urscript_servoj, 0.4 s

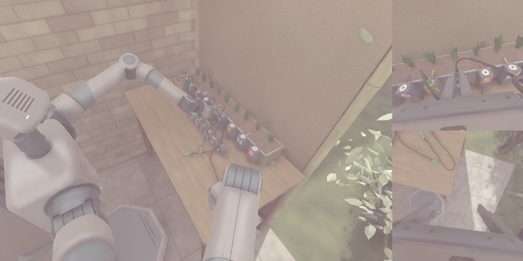R joints -4 116 16 123 -63 84 -144, 405 -446 260, 0 0 -100, 0 -100 0, 128. L joints 100 22 -116 94 -145 52 93, 833 57 129, 81 -14 -56, -17 -99 0, 12. Torso joints 630. Base. Camera 219 -554 885, 40 56 -73, 81 -59 -1
servoj([-0.0743, 2.0217, 0.2724, 2.1517, -1.0934, 1.4731, -2.5058]) # right
rq_move(0) # right
servoj([1.7390, 0.3860, -2.0234, 1.6372, -2.5386, 0.9009, 1.6301]) # left
rq_move(231) # left
set_torso([0.630])
set_base([0.000, 0.000, 0.0000])

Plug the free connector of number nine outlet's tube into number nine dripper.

servoj([-0.0790, 2.0250, 0.2750, 2.1471, -1.0912, 1.4724, -2.5086]) # right
servoj([1.7380, 0.3886, -2.0383, 1.6225, -2.4953, 0.8559, 1.5855]) # left
rq_move(255) # left
